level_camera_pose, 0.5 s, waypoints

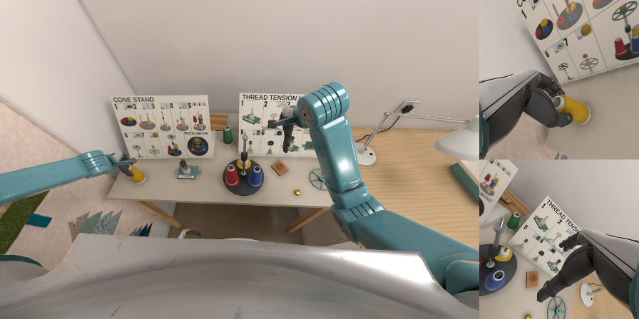R 145 391 356, 0 100 0, 5 0 100, 96, tips 15 -12 123, 21 106 124, 4 106 125. L -475 596 345, 0 100 0, 54 0 -84, 39, tips 16 -18 124, 24 -73 125, 7 -73 125. Base. Head 3 56. Camera 1534, 0 83 55, 100 0 0
R536598339500600500505500600096t500500500i500500500m500500500 L381649336500600500554500416039t500500500i500500500m500500500 B500500500 E500500

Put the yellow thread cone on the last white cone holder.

L381649336500600500554500416021t500490499i499506499m500505499
